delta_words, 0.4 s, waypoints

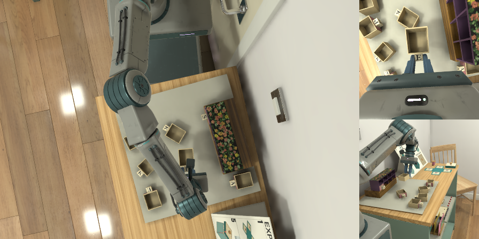R 17 1311 -78, -4 94 34, 100 1 9, 19. Camera 2214, -1 100 7, 100 1 0

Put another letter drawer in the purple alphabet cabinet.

R right 6 down 9 near 4 cw 31 close 2
